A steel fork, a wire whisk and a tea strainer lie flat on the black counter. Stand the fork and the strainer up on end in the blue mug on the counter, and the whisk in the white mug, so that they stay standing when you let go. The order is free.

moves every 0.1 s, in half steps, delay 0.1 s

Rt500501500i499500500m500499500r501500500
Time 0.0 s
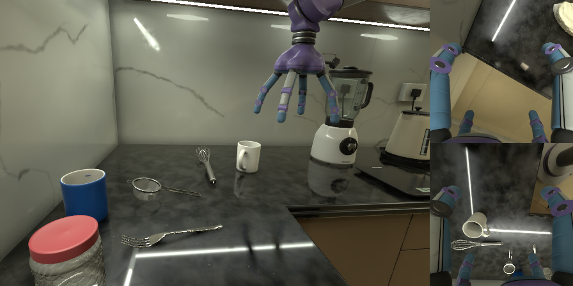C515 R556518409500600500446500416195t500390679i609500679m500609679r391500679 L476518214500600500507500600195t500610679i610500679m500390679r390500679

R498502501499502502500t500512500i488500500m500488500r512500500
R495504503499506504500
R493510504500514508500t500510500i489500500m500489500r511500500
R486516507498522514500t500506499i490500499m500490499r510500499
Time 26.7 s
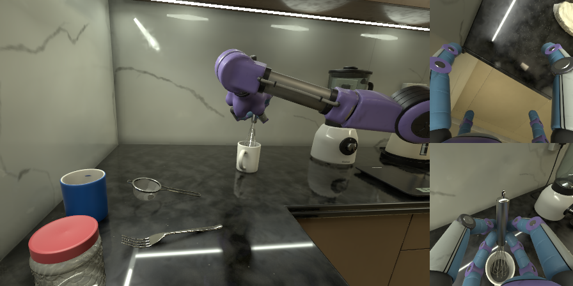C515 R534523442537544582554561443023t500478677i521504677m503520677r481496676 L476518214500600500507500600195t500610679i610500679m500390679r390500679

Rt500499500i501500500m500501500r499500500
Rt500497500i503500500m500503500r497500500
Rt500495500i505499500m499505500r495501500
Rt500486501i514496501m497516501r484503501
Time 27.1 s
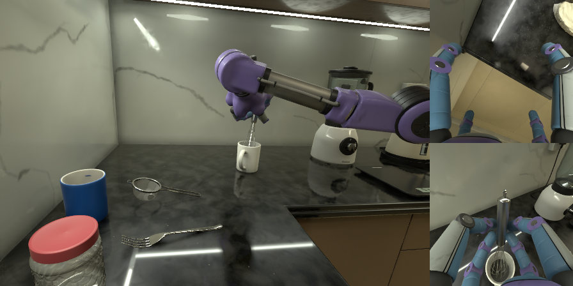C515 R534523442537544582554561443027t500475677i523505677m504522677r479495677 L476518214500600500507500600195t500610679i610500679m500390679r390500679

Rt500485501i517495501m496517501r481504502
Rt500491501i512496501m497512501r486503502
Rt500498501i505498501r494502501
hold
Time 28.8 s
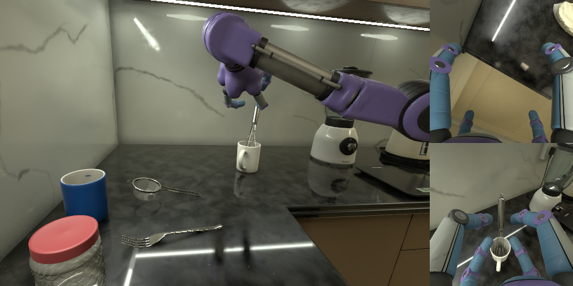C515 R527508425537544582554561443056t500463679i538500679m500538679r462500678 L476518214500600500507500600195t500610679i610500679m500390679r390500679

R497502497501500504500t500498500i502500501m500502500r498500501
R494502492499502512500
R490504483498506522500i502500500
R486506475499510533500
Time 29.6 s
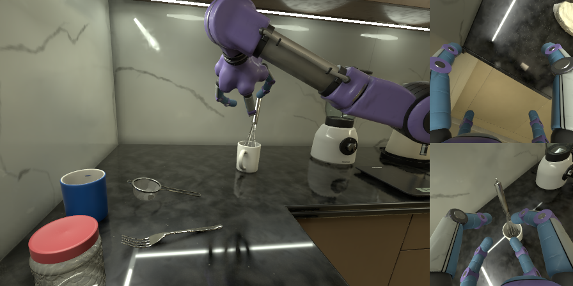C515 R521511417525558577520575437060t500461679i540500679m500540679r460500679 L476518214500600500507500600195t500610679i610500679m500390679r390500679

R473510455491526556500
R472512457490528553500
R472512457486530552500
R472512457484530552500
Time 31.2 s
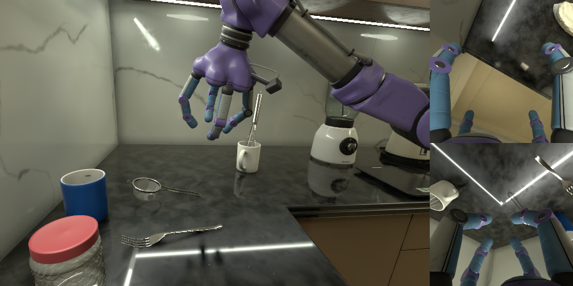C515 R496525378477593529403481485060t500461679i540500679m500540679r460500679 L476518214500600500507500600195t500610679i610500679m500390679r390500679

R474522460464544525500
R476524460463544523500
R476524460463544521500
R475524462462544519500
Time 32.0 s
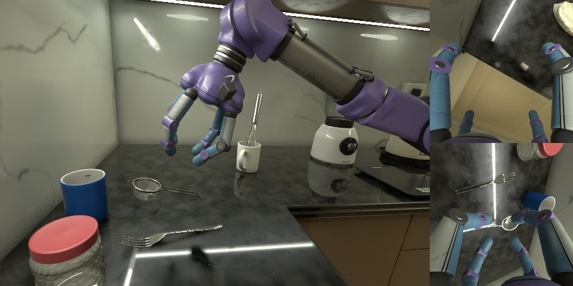C515 R484535359458591499429468563060t500461679i540500679m500540679r460500679 L476518214500600500507500600195t500610679i610500679m500390679r390500679

R475526462456544509500
R476528460457542507500
R475530462455542506500
R475528462455542504500
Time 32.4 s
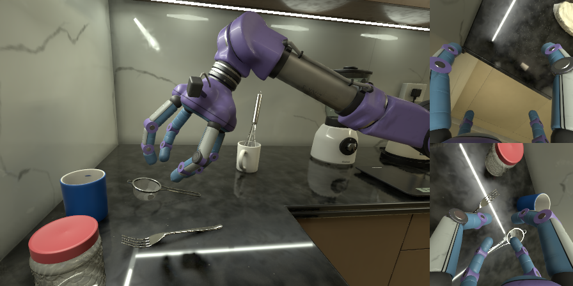C515 R478541351451586485456490589060t500461679i540500679m500540679r460500679 L476518214500600500507500600195t500610679i610500679m500390679r390500679

R477528463454540502500
R478528461452540501500
R477528463454538500500
R478526465457536499500
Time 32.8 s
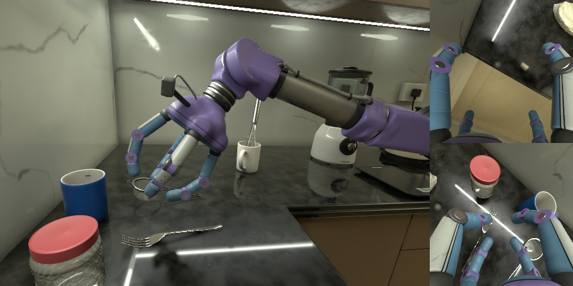C515 R473547342443578473485523596060t500461679i540500679m500540679r460500679 L476518214500600500507500600195t500610679i610500679m500390679r390500679

R481522470461530498500
R485520477469524498500
R490512485480516499500
R494508490485510500500
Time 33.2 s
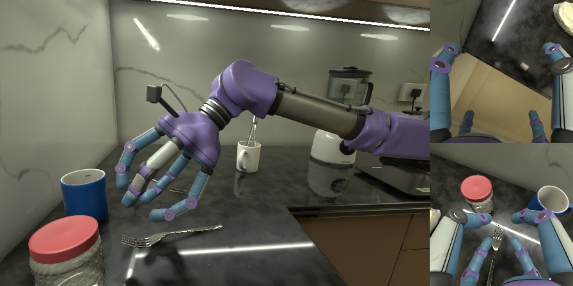C515 R469551336438571466506547588060t500461679i540500679m500540679r460500679 L476518214500600500507500600195t500610679i610500679m500390679r390500679

R497504495494506500500
hold
hold
hold
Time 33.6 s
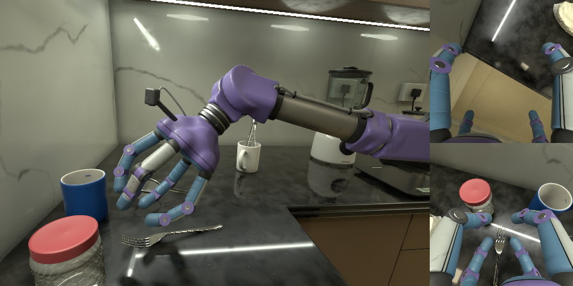C515 R468552335437570466509551586060t500461679i540500679m500540679r460500679 L476518214500600500507500600195t500610679i610500679m500390679r390500679

R496510499
R491522495498500499500
R484538491
R478550488498498499500
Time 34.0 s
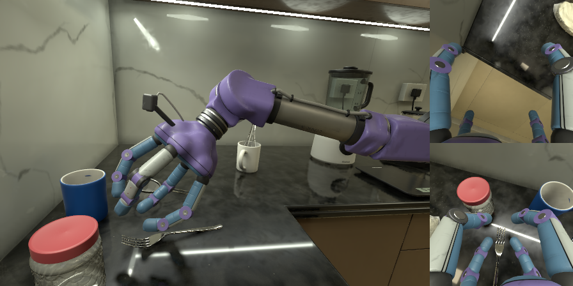C515 R467555334437570465509551585060t500461679i540500679m500540679r460500679 L476518214500600500507500600195t500610679i610500679m500390679r390500679

R477550485
R480542488
R488526492
R493514496t500505500i495500500m500494500r506500500
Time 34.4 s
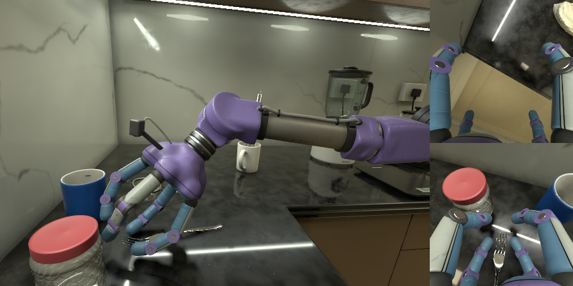C515 R463565332438570464508552585060t500461679i540500679m500540679r460500679 L476518214500600500507500600195t500610679i610500679m500390679r390500679

R496508499
R500510500t500510500i490500500m499490500r511500500
R500512500t500505500i495500500m499495500r506501500
R501512498t500505500i495500500m499495500r506501500
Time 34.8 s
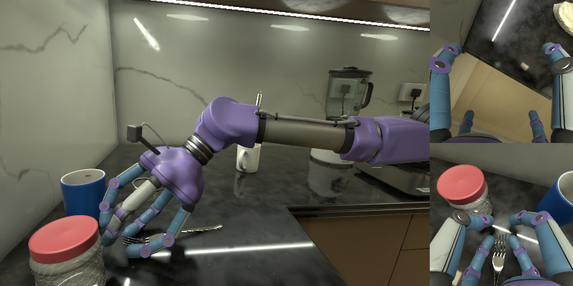C515 R462566332438570464508552585044t500468679i534500679m501531679r468499679 L476518214500600500507500600195t500610679i610500679m500390679r390500679

Rt500501500i499500500m499500500r501501500
R500508500t500504499i495500498m499496499r505501498
Rt500505497i492500496m498494497r507501496
Rt500507496i490500495m498491496r510502495
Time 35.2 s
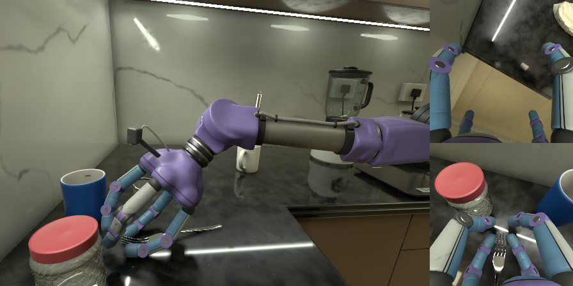C515 R462567332438570464509552585034t500473678i528500677m503526677r474498678 L476518214500600500507500600195t500610679i610500679m500390679r390500679

Ri492500496
R501500498t500503499i495500498m497493497
Rr506502498
Rt500501500m499497499
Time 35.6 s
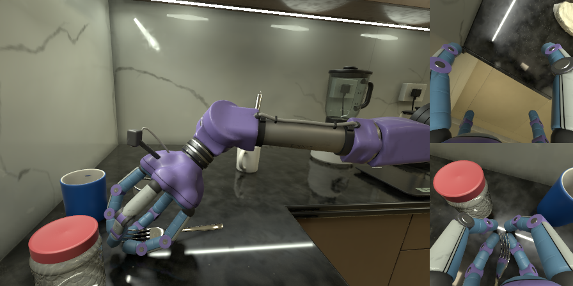C515 R462568331438570464508552585022t500478675i520500674m501520674r481500674 L476518214500600500507500600195t500610679i610500679m500390679r390500679

Rt500501500i499500500
Rt500502500i499500500r502500499
Ri498500500m500498499r502500499
Rr503500499
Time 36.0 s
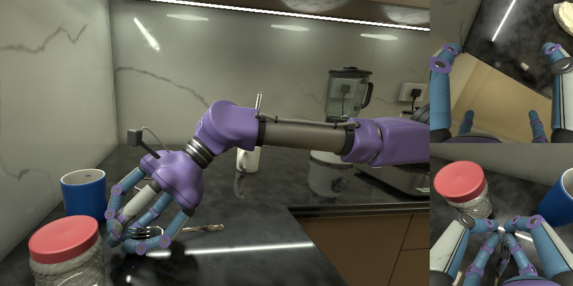C515 R462568331438570464508552585019t500479675i519500674m500518674r482500674 L476518214500600500507500600195t500610679i610500679m500390679r390500679

Rt500501500i498500500m500497500
Rt500501500
Rr502500500
Rt500502500i499500500m499497499r502500500
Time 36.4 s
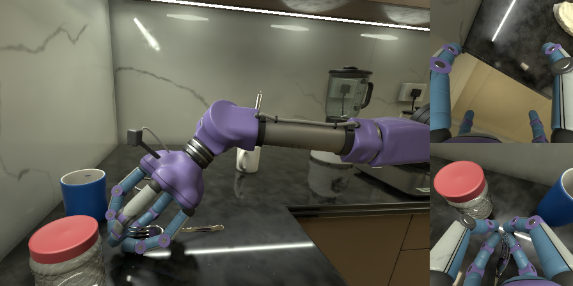C515 R462568331438570464508552585017t500480675i517500674m501517674r484500674 L476518214500600500507500600195t500610679i610500679m500390679r390500679

Ri498500500r503500500
hold
Rt500502500i498500500m499497499r503501499
Ri498500500r503501499
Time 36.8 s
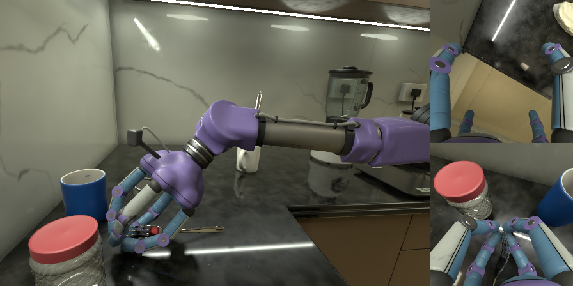C515 R462568331438570464508552585013t500482675i516500674m501515674r485499675 L476518214500600500507500600195t500610679i610500679m500390679r390500679

Rm499497499r504501498
Rt500501499i498500499m499497499
Rt500502499m499497499
hold
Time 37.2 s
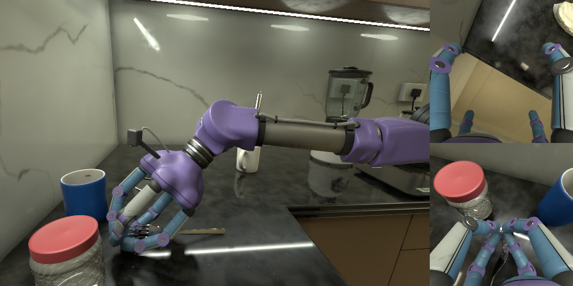C515 R462568331438570464508552585010t500484675i514500674m501514674r486499674 L476518214500600500507500600195t500610679i610500679m500390679r390500679

Rt500501500i499500500
hold
Ri499500500r504501499
Rm499497499
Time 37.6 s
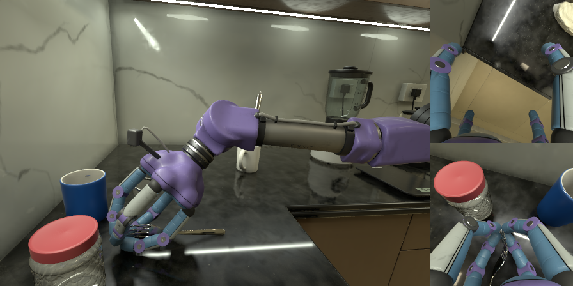C515 R462568331438570464508552585009t500485675i514500674m501513674r486499674 L476518214500600500507500600195t500610679i610500679m500390679r390500679

Ri498500500
hold
Rt500501500i498500499
Rm499497499r504501498
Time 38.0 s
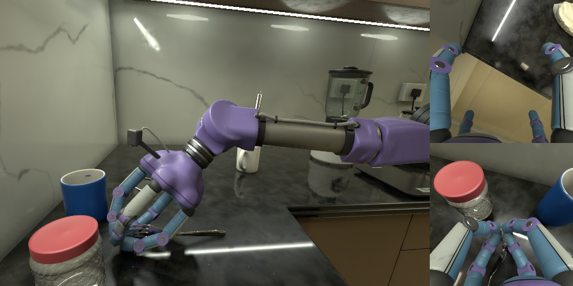C515 R462568331438570464508552585008t500485675i513500674m501513674r487499675 L476518214500600500507500600195t500610679i610500679m500390679r390500679

hold
Rt500501500i498500499
hold
Rm499496498
Rt500501500r505501498
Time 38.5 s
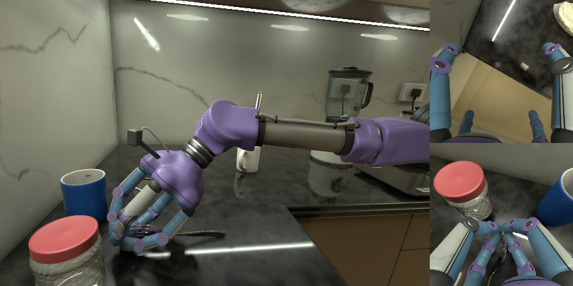C515 R462568331438570464508552585007t500486675i513500674m501513675r487499675 L476518214500600500507500600195t500610679i610500679m500390679r390500679

Rt500503499i496500498m499494497r507501497
R502494501t500504498i494500497m499493496r508501496
R502488501498500501500t500505498i493500497m498492496r509501495
R506478502497500503500
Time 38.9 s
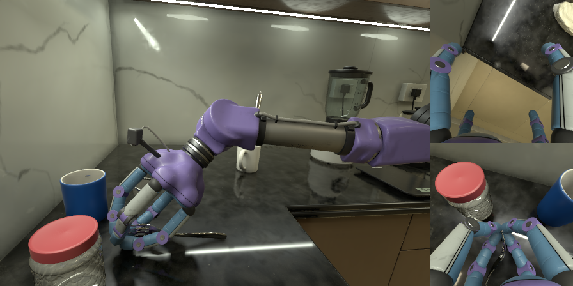C515 R462567331438569464508552585006t500487675i513499674m502512674r488499675 L476518214500600500507500600195t500610679i610500679m500390679r390500679

R508468500496500505500i494501497
R510456501496500507500m499492496
R512446501496500507500
R515442500496500507500
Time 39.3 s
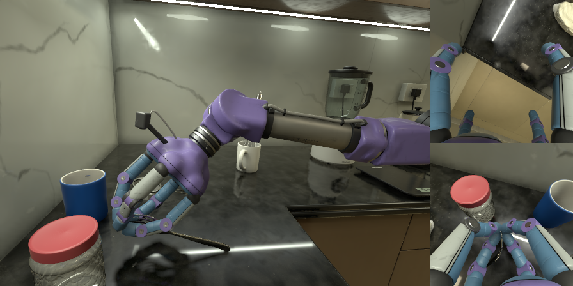C515 R464559331435566462506554584005t500487675i512499674m501512675r488499675 L476518214500600500507500600195t500610679i610500679m500390679r390500679

R515438500494500509500
R515440500494500509500
R512438501494500509500
R515438500494500509500
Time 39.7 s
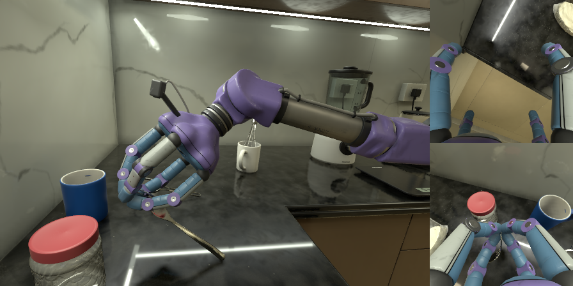C515 R467546331431560460503558582004t500488675i511499674m501512675r489500675 L476518214500600500507500600195t500610679i610500679m500390679r390500679

R515438500495498509500
R514438502495498509500
R515440500494500509500
R515442500494500507500
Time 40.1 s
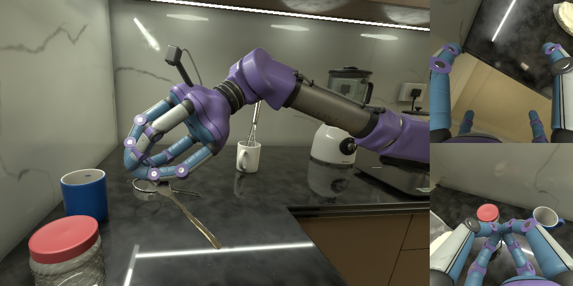C515 R470532331427554458499561579004t500488675i511499673m501512675r489500675 L476518214500600500507500600195t500610679i610500679m500390679r390500679

R513444499496500507500
R510452501496498507500
R508462500496498505500
R506472502497500503500
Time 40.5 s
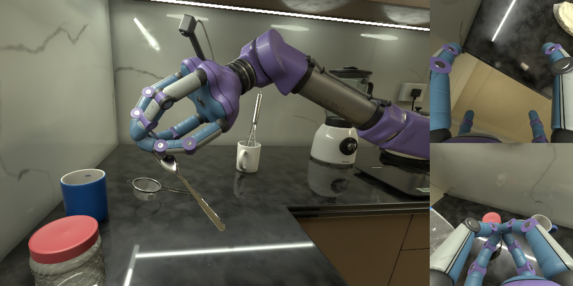C515 R473521331425549456496563577004t500488675i511499673m501512675r489500675 L476518214500600500507500600195t500610679i610500679m500390679r390500679

R504484501497500503500
R502492501
hold
hold
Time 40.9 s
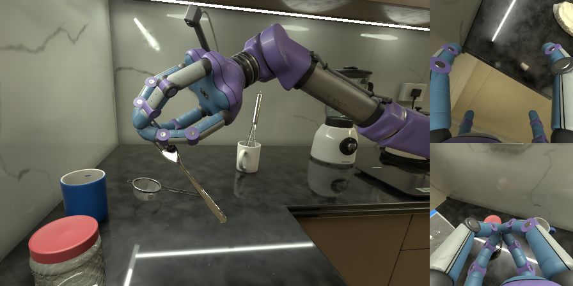C515 R473518331424547455494564577004t500488675i511499673m501512675r489500675 L476518214500600500507500600195t500610679i610500679m500390679r390500679

hold
R492492500501496504500
R481480501502492509500
R467464506501488519500
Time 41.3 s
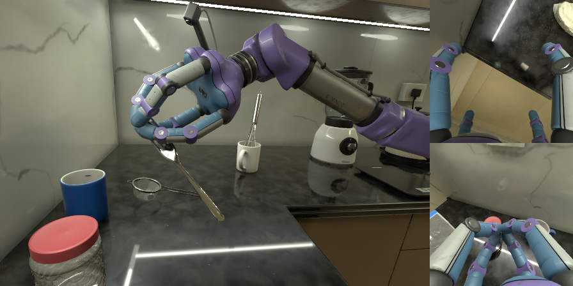C515 R472516331424545454491564577004t500488675i511499673m501512675r489500675 L476518214500600500507500600195t500610679i610500679m500390679r390500679

R454450510503484528500
R441438519504484540500
R432430529505488549500
R432438537507496552500
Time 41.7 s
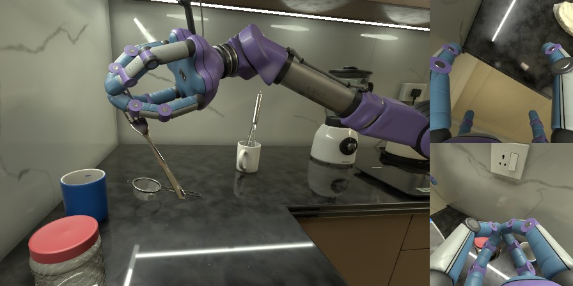C515 R461504334421528446469557576004t500488675i511499673m501512675r489500675 L476518214500600500507500600195t500610679i610500679m500390679r390500679

R433450540509502550500
R433470540511512544500
R431486539510518540500
R438500531510522532500
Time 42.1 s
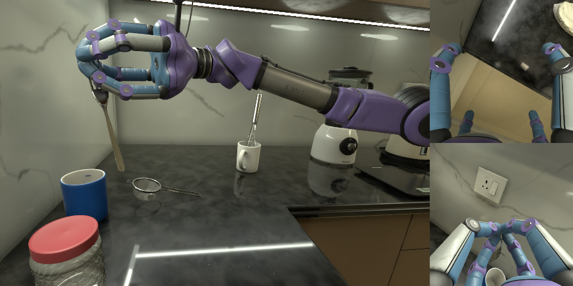C515 R446494342414503450454538581004t500488675i511499673m501512675r489500675 L476518215500600500507500600195t500610679i610500679m500390679r390500679

R446510525510522523500
R461514514508518515500
R473512507506512508500m500492495
R487508503503508503500r507500496
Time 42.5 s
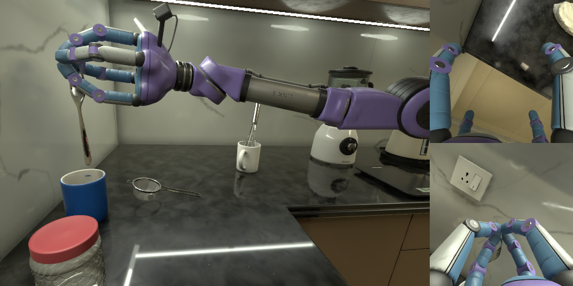C515 R436495348408492461460525588004t500488675i511499673m501512675r489500675 L476518214500600500507500600195t500610679i610500679m500390679r390500679

R496502501
hold
hold
R500510500501500502500
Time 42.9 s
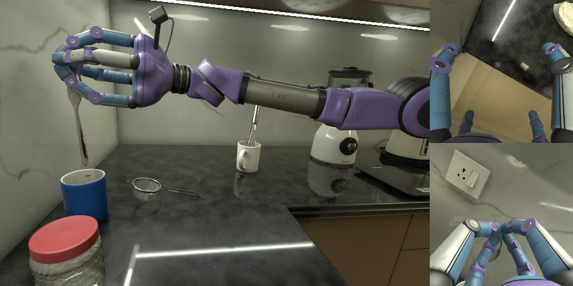C515 R435496348408492463462524589004t500488675i511499673m501511675r488499675 L476518214500600500507500600195t500610679i610500679m500390679r390500679

R500520500503500505500
R498538499503500505500
R499552496503502503500
R503558490505502504500
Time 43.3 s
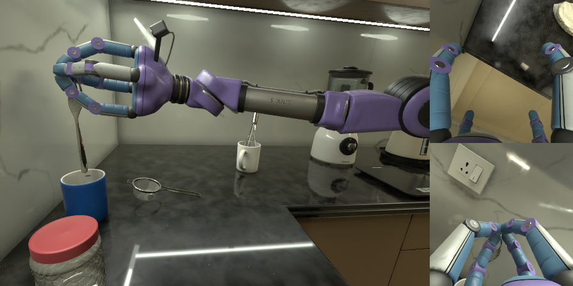C515 R434502348408490463461521590004t500488675i511499673m501511675r488499675 L476518214500600500507500600195t500610679i610500679m500390679r390500679

R507558483509500505500
R509554475513500506500
R510550470517500505500
R513548466519500505500
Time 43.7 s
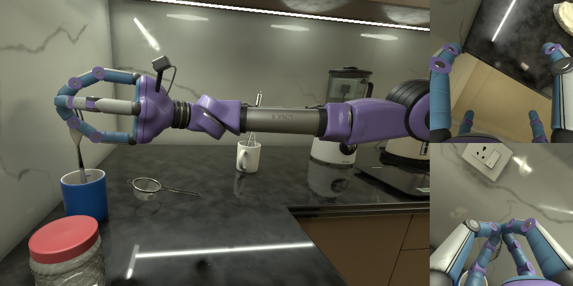C515 R436514344408490462461513591004t500488675i511499673m501511675r488499675 L476518214500600500507500600195t500610679i610500679m500390679r390500679

R513548468519500505500
R510546472515500506500
R506536479511500505500
R504524486
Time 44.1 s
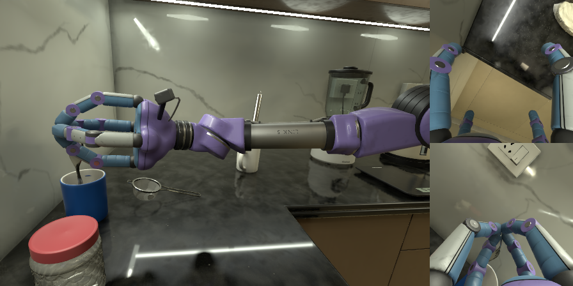C515 R438523337408490461461500592004t500488675i511499673m501511675r488499675 L476518214500600500507500600195t500610679i610500679m500390679r390500679

R504512495504498501500
hold
R499502502
hold
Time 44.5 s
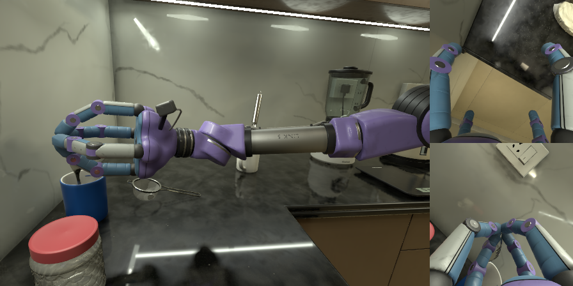C515 R439526336409490460461497592004t500488675i511499673m501511675r488499675 L476518214500600500507500600195t500610679i610500679m500390679r390500679

hold
Rt500502499i496501498m500494497r506501497
Rt500501499i499500499m500498499r502500499
Rt500499500i501500500m500501500r499500500
Rt500497500i503500500m500503500r497500500
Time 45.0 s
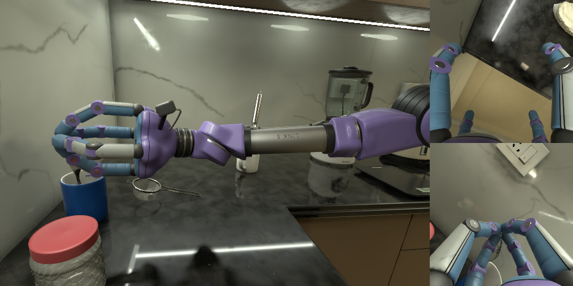C515 R439526336409491460460497592005t500487675i511498674m501512675r488499675 L476518214500600500507500600195t500610679i610500679m500390679r390500679

Rt500495500i505500500m500505500r495500500
Rt500486502i514501503m499516502r484500502
Rt500485503i515501504m499516503r483500503
Rt500488503i514501504m499513503
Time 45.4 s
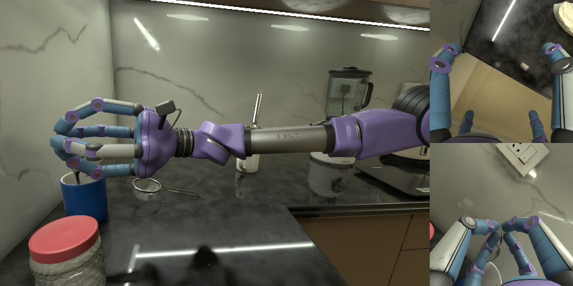C515 R439526336409491460460497592023t500478676i519499675m501521676r479499676 L476518214500600500507500600195t500610679i610500679m500390679r390500679

Rt500494502i509501503m499507502r493501502
hold
R502500501
R510500503t500499500
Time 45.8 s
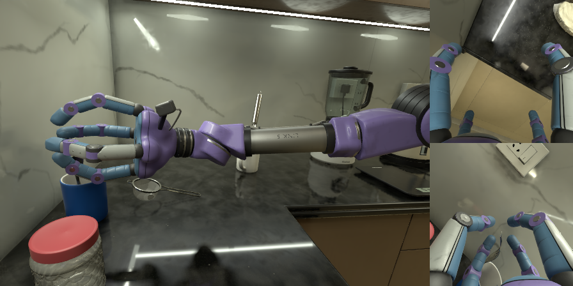C515 R439526336409491460460497592042t500469679i531500678m500531678r469500678 L476518214500600500507500600195t500610679i610500679m500390679r390500679

R519500507
R537498516
R553494525
R566486530
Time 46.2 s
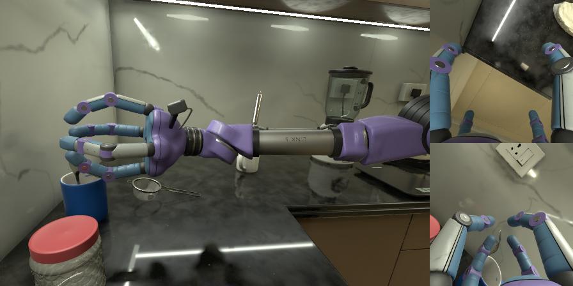C515 R445526339409491460461497592043t500469679i531500679m500531678r469500678 L476519214500600500507500600195t500610679i610500679m500390679r390500679

R571478530
R558480522
R539486517
R518492509
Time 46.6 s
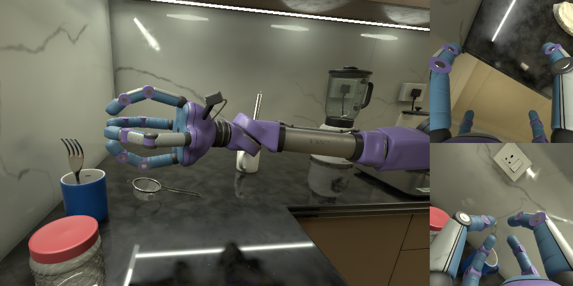C515 R458522344408491461461497592043t500468679i531500679m500531678r469500678 L476518214500600500507500600195t500610679i610500679m500390679r390500679

hold
hold
hold
hold
